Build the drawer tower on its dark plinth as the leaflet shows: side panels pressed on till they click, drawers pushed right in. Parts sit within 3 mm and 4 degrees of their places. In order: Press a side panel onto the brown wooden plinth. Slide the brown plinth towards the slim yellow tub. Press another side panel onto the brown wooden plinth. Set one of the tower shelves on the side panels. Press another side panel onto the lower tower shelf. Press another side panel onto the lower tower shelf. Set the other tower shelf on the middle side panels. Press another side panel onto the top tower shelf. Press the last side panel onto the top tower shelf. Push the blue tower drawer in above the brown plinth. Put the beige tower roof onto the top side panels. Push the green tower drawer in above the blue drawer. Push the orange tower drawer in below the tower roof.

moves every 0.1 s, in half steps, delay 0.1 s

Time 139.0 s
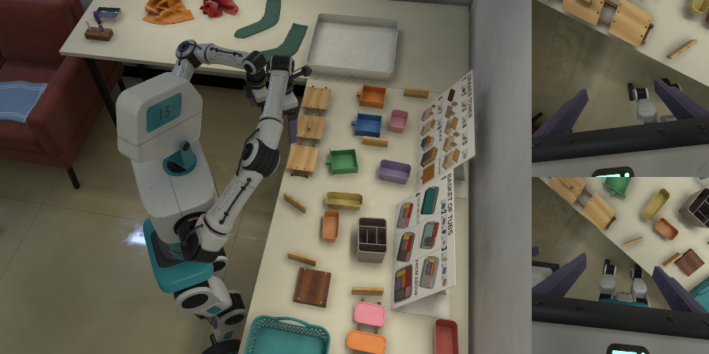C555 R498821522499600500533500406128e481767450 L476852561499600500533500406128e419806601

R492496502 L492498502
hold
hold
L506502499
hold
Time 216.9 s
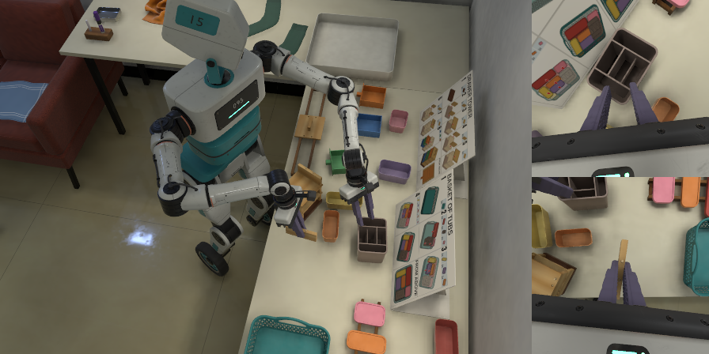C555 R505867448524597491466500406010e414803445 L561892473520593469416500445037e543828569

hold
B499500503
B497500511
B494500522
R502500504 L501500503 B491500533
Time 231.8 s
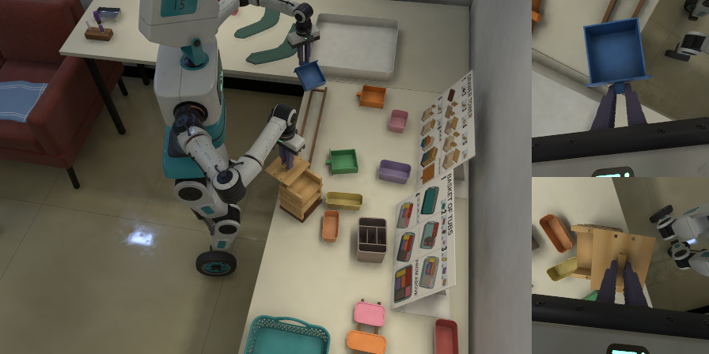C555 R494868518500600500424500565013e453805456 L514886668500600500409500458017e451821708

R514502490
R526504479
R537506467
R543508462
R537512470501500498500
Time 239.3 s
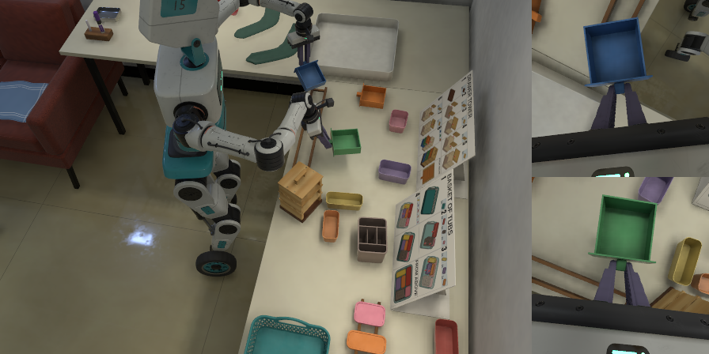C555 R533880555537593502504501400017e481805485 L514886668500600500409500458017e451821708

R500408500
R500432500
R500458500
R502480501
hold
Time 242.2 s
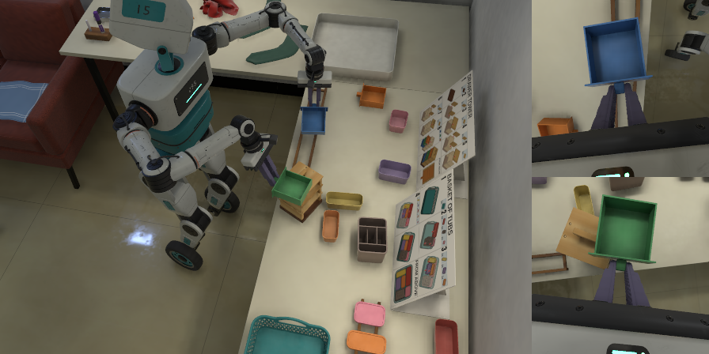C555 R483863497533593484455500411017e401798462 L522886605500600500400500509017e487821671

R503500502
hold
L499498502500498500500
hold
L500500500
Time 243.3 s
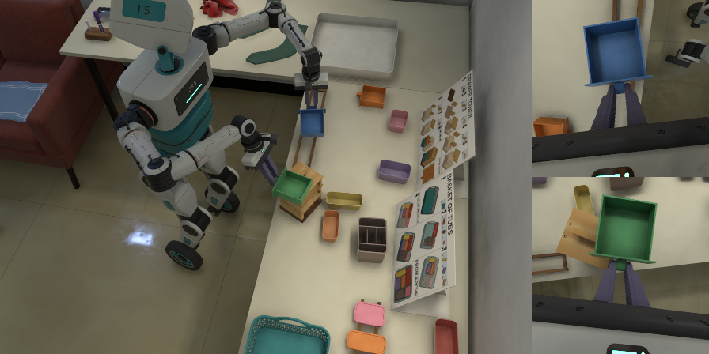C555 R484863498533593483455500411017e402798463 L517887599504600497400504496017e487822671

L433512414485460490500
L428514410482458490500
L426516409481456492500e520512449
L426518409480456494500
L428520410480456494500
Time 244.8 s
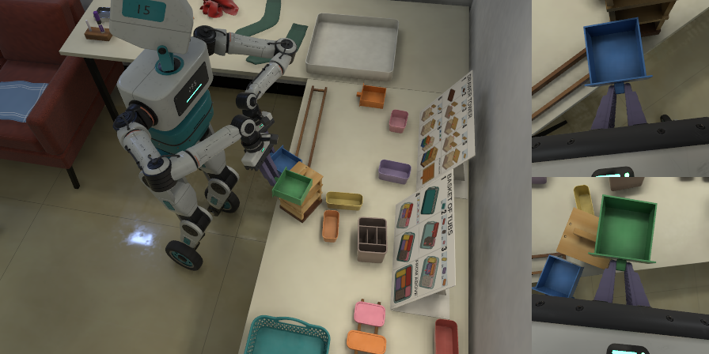C555 R484863498533593483455500411017e402798463 L478897551528593475435500424017e494836634

R495492487502500504500 L488500485
R490484469505500511500 L477506470501500498500
R482478437510500521500 L465516452
R472474409514500529500 L460530441501502498500
R469472399516500530500 L472554459
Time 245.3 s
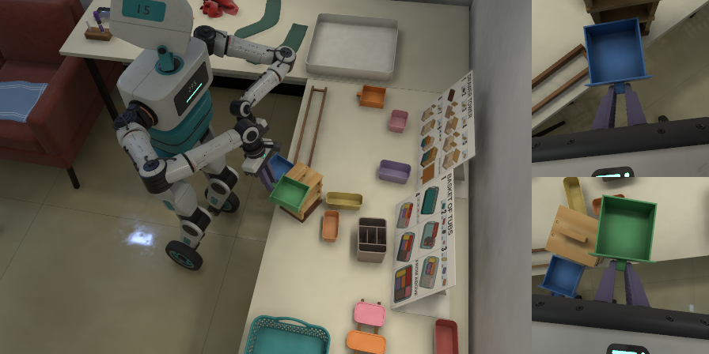C555 R479859485519598491455500411017e398798460 L471901541529593477435501424017e492840620

R469474404513500531500 L492568483e487530487
R475480430510500524500 L510550490
R486488457506500516500 L519522486
R493494478 L524506482
L528500476
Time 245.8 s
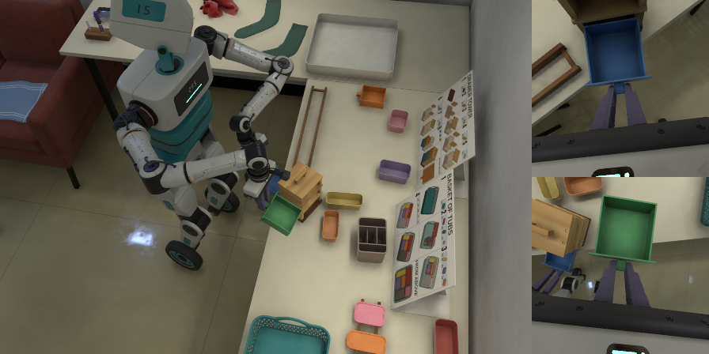C555 R474854468500600501455501411017e400798461 L473911536529593476435501424017e490844617

L541500465
L555502455
L557502452
L552502455e497488476
L540500466
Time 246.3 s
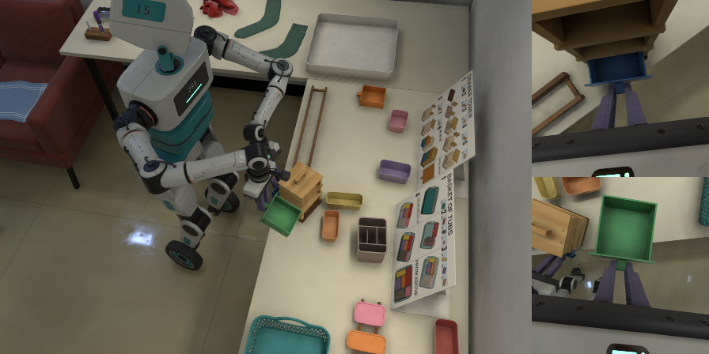C555 R474854468500600500455500411017e400798461 L487912524529593477435501424017e489842612

L527500477
L520500485
L516500487
L508500491
hold
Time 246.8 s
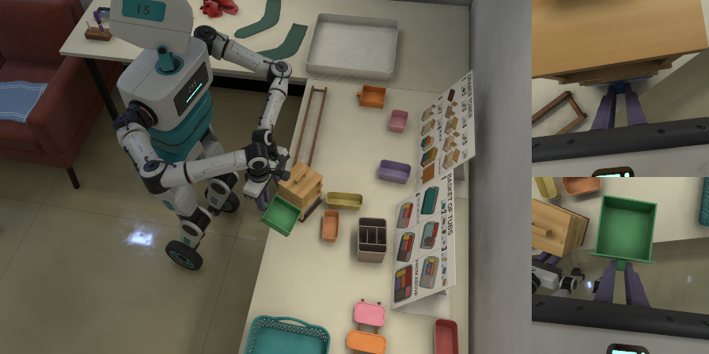C555 R474854468500600500455500411017e400798461 L492912520529593476435501424017e488842609

L500500500
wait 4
L502502501
hold
hold
hold
L500500500500500500523
hold
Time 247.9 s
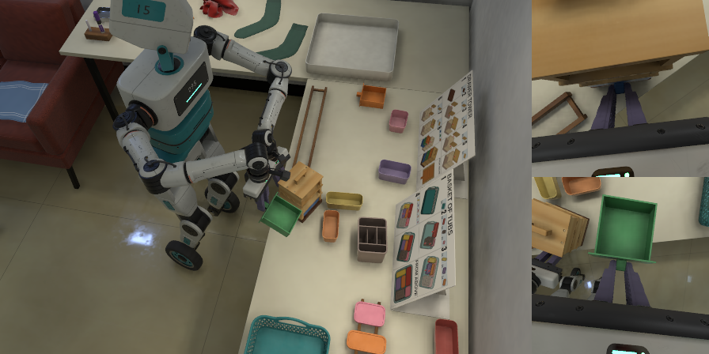C555 R474854468500600500455500411017e400798461 L492912520529592476435501424017e488842609

hold
hold
hold
hold
R499498509498502499500 L494492505
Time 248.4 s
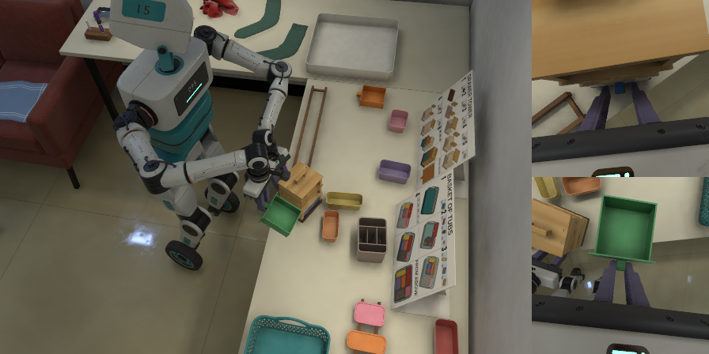C555 R474854468500600500455500411017e400798461 L492912520529592476435501424040e488842609

R493496524497504498500 L484478513
R487490551495506494500 L475458526
R480482583492508487500 L464434543
R474478606490510483500e482472502 L485438565502496501500e521466551
R473478615490512483500e495464511 L534470588502492501500
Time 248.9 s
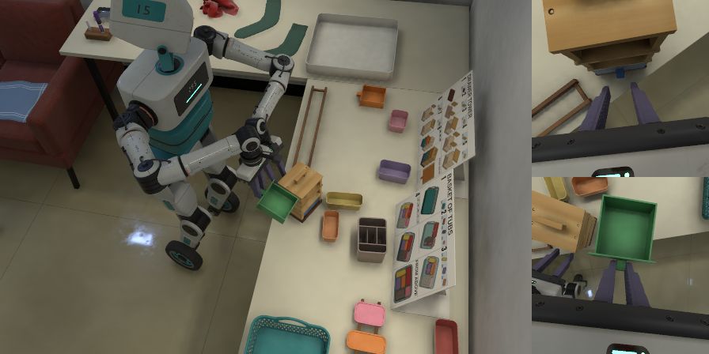C555 R469851485509599492449498414017e396794460 L486900530530592476436501424040e492837617

R474482617491514484500 L570494603502490501500
R474490617491512484500 L581502605501488503500
R474510613491512484500 L576502605501488503500
R473538607491512484500 L575500604502488501500
R478568589493510486500 L577500603503488499500e486482599
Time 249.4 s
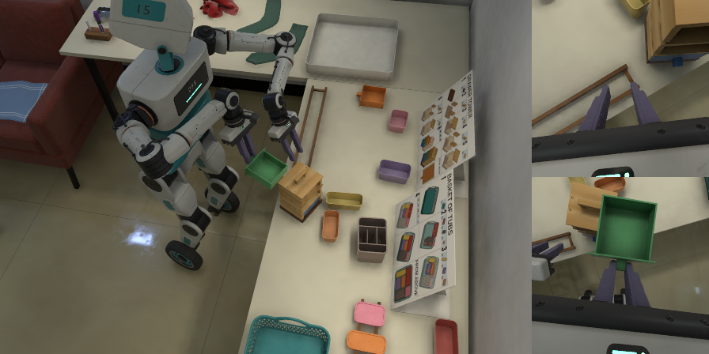C555 R462852517523595480438498421017e404786469 L507899559531593479444500417040e494834647

R485594565495506489500 L578502606500488500500e478478596
R491610542499504494500 L577500603500488500500
R495618525e547546520 L577500603502488501500
R495616514501500498500 L576502605502488501497
R497606508499500497500 L576500605500488500500
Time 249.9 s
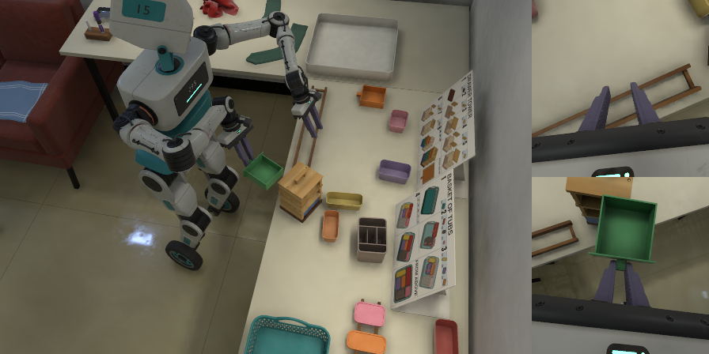C555 R459882528527593476435499424017e418796476 L529899588532593483454500411040e486829671

R498586503 L577500603501488498500
R499560502 L579500604501488498500
R500534500 L576500605500488500500
R500512500 L576500605500488500500e482484526
R500502500 L577500603499490497500
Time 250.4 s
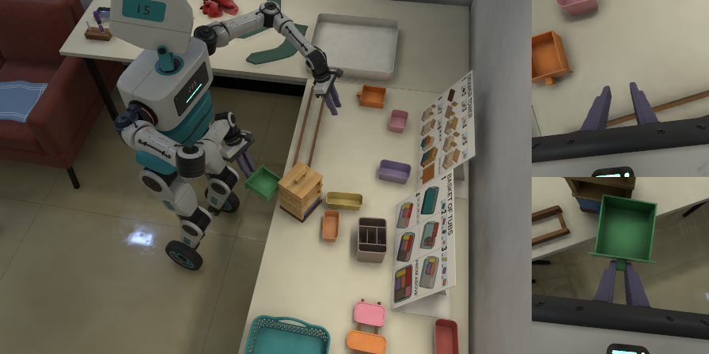C555 R459897529528593476435500424017e422805478 L551899617534593487464500407037e479826682

L577498603499490497500
L575502604501488498500
L572502600501488498500
L560504582500490500500
L542508555501494498500
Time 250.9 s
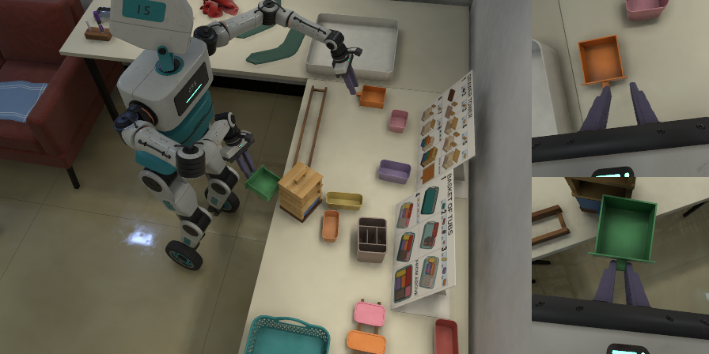C555 R459897528528593476435500424017e422805478 L571900644535593489473499404037e479827682

L523508530501496498500
hold
L502500501
hold
hold
R511502512 L498516499
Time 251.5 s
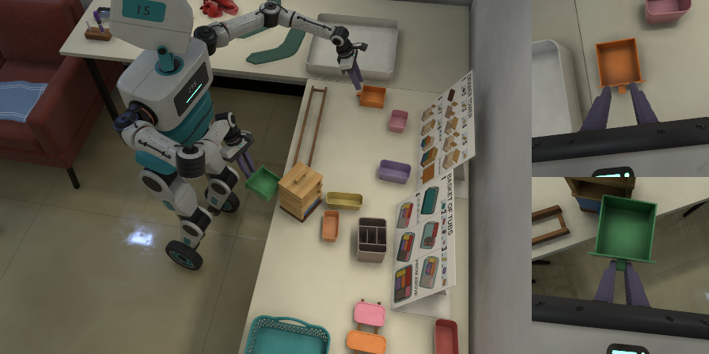C555 R459897528528593476435500424017e422805478 L574901648536593490475500403037e480828681

R524504526 L498534499501500498500
R535504541 L498556499
R542504548 L498568499
R539504531501500498500 L500558500
R532502510 L500538500500500500463e504508491
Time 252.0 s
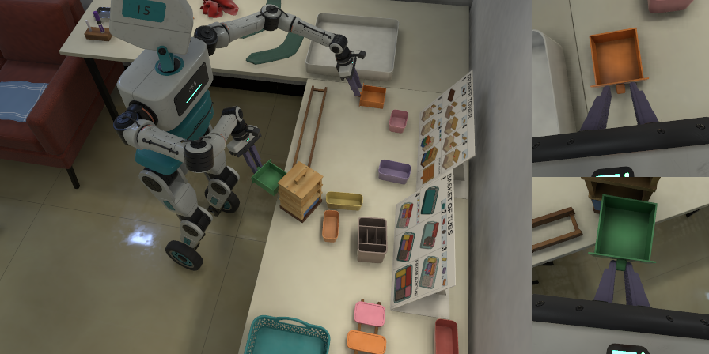C555 R468898537528593476435499424017e429807487 L573914648536593491475500403037e481833679

R523500494 L498516499
R520500485
R527502477 L499502502
R535502470
R544502460
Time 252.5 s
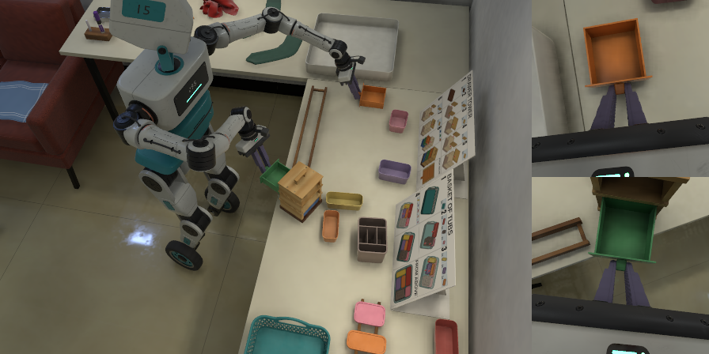C555 R475899534528593476435500424017e428808485 L573917648537593491475500403017e481833678

R552502455
R551502457
R545502463
R533502472
R525500481
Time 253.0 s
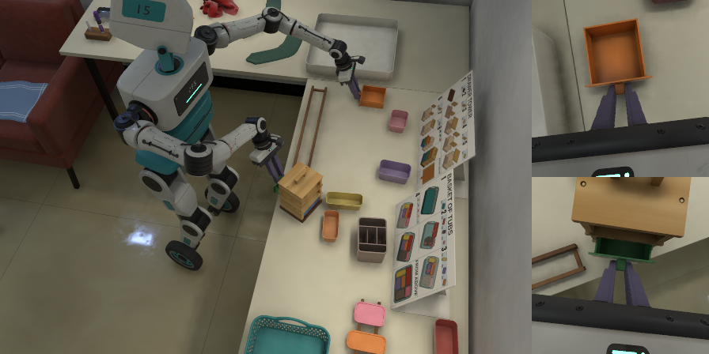C555 R488899523528593477435500424017e427810483 L573917648537593491475500403017e481833678

R519500486
R515500488
R507500493
R502500497
hold
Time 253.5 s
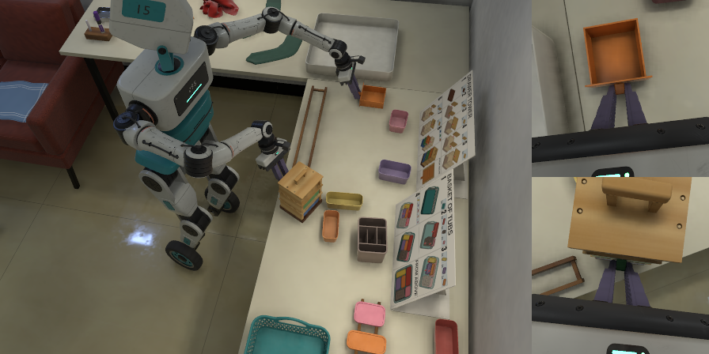C555 R492899520528593476435501424017e427810482 L573917648537593491475500403017e481833678

hold
R501500498500500500523
hold
hold
hold
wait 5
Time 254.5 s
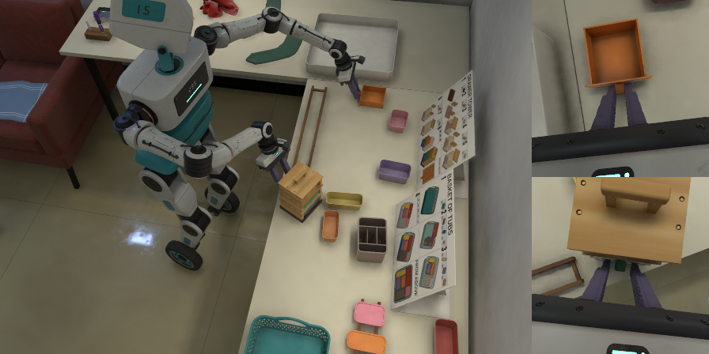C555 R492899519529593476435501424040e427810482 L573917648537593491475500403017e481833678

hold
R493498507 L501490498
R480492518 L501472498
R466474518501500503500e496474499 L502442501
R453448509504500505500 L500408500
R452426485507500507500 L495388494
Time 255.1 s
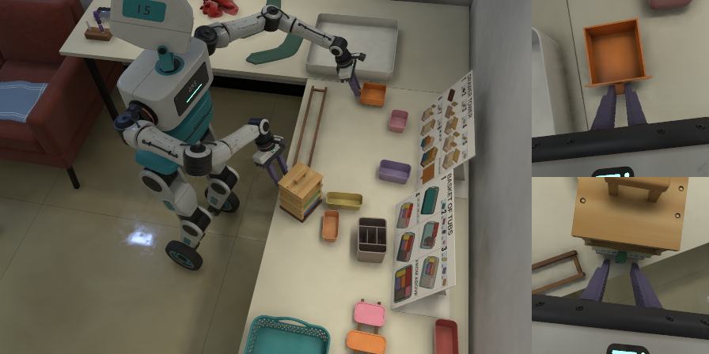C555 R486895522527593477435500424040e425805481 L574908648537593491475500403017e480828681

R465412452509500511500 L487382484
R475408430513500516500 L464404464500504500500
R476412418514500519500 L437440436500510500500
R473452412514500519500 L419464416501512503500
R471512408514500519500 L414470410501512503500e493486510
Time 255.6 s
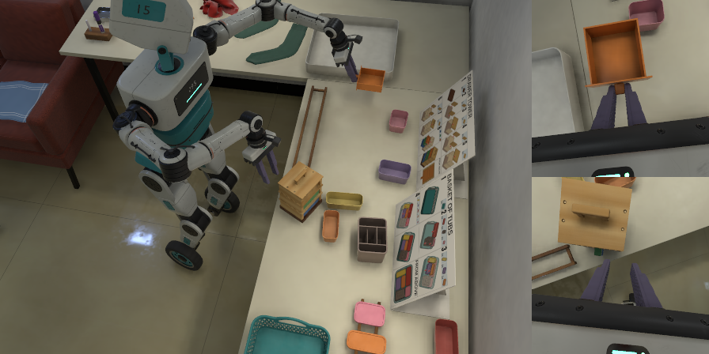C555 R477872506516598488435501424040e407797466 L563883637537592490471501404017e476822687

R471560410514500519500 L413472407499512502500
R476580421513502516500 L413474407498512503500
R481574439508502513500 L412474409499514504500
R486552459504500508500 L412474409501514503500
R493528478502500504500 L412472409499512502500
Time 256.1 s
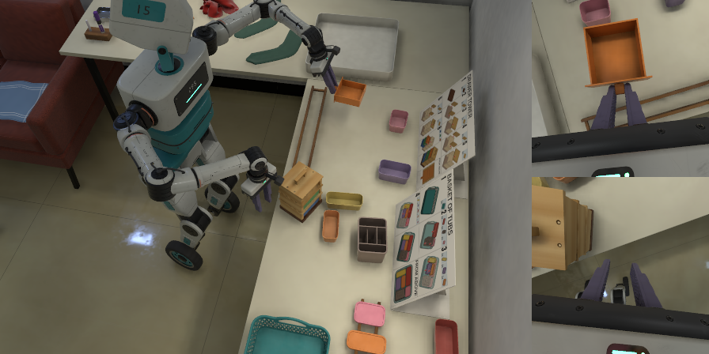C555 R471888486501600500435500424040e401809459 L539875613534593486460501408017e477820685

R497510491 L410472408499512502500e530488467
L410474408499514502500
L412472409499514502500
L415472408499512502500
L414472410499512502500
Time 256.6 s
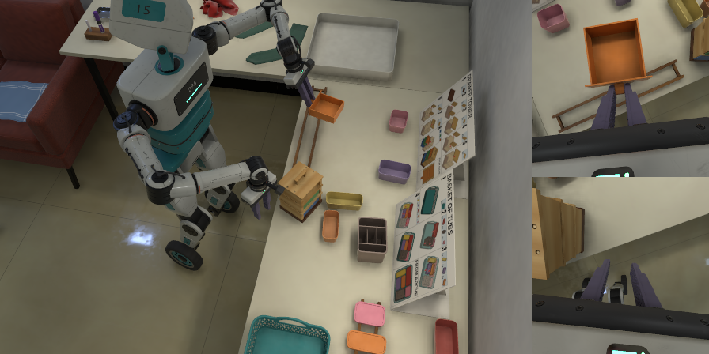C555 R470890484500600500435500424040e401809459 L514867588533593482450501414017e487818671

L414472410499512502500e538478415
L414470410499512502500
L412474412500514500500
L414480410498514499500
L424508420497510501500
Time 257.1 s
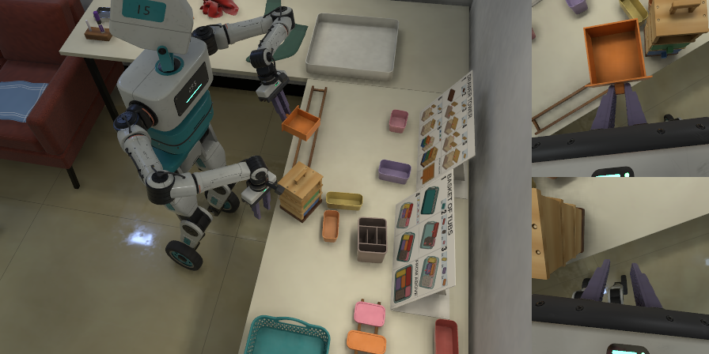C555 R470890484500600500435500424040e401810459 L490859563530593478440501420017e496812643

L442554439499508502500
L463588463497506501500e502538458
L479602481497504501500
L491590492
L498564499
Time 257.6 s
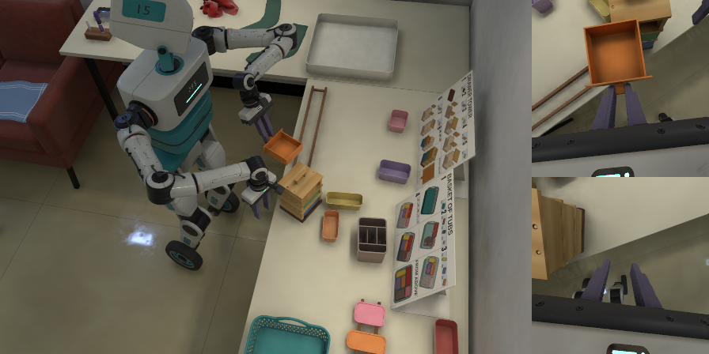C555 R470890484500600500435500424040e401809459 L478878551529593476435500424017e496822632

L502536501
R500500500 L500514500
hold
hold
L491502489
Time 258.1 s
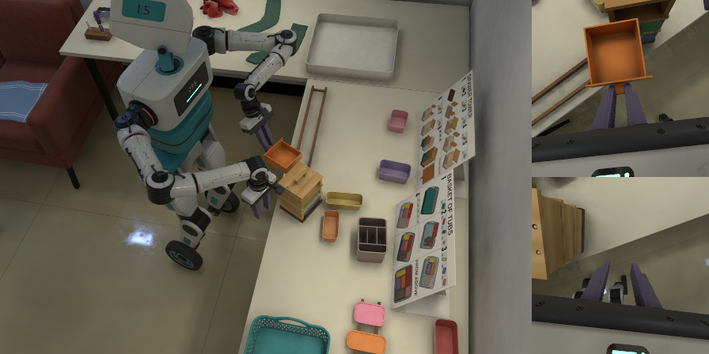C555 R470890484500600500435500424040e401809459 L478885550529593475435500424017e496825632

L479502474
L468502459501500498500
L462502450
L476500457
L497500469e495494472
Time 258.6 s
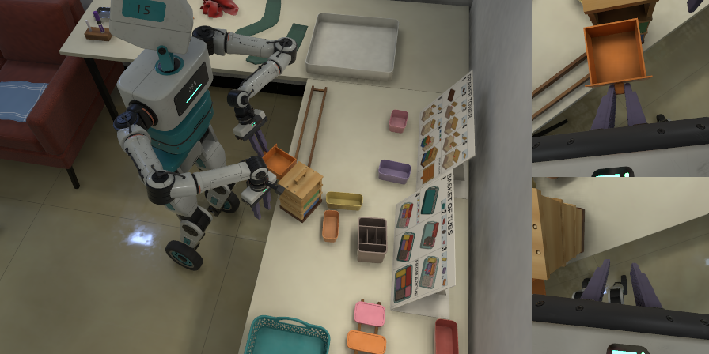C555 R470890484500600500435500424040e401809459 L471886541529593476435501424017e494826617

L510500478
L518500481
L528500476
L536502469
L545502463
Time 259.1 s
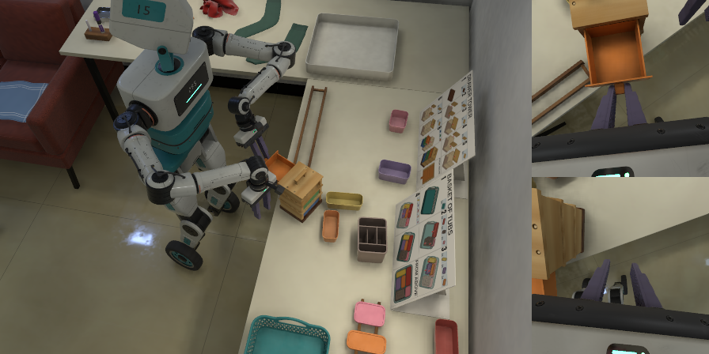C555 R470890484500600500435500424040e401810459 L475886534529593476435501424017e494825615

L551502457
L551502457
L545502463
L533500472e496494485
L525500481e499492494
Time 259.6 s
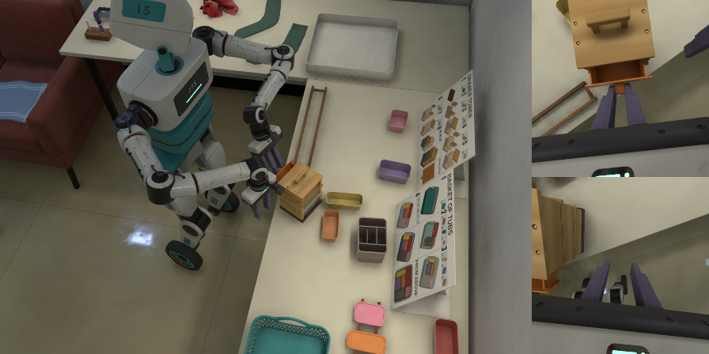C555 R470890484500600500435500424040e401809459 L488886523529593476435500424017e492825610

L517502485
L513500487
L509500494
hold
L500500500
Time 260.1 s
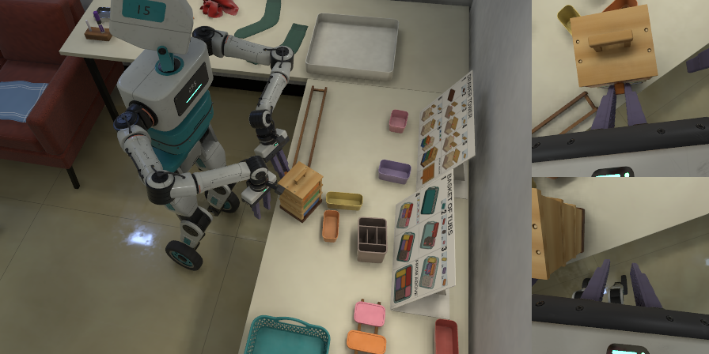C555 R470890484500600500435500424040e401810459 L492887520529593476435500424017e492825609

hold
L500500500500500500523
hold
hold
hold
L499500502
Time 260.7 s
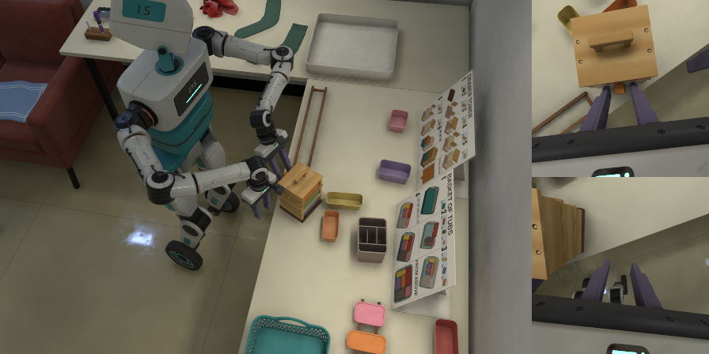C555 R470890484500600500435500424040e400810459 L492887520529593476435500424040e492825609

L487494513
L467486524
L437476532
L409468535
L391462525e490480469
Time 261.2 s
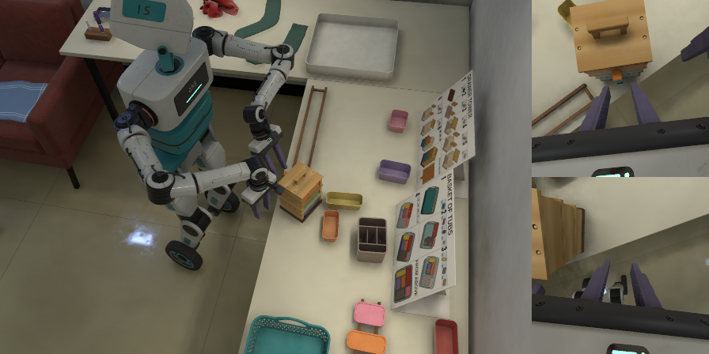C555 R470890484500600500435500424040e400810459 L482883525529592475435500424040e493823610

L381460511e481474446
L382462507e474474434
Re502502501 L390464505e470476434
L417472504e473466450
Re500494500 L447484503e480462469
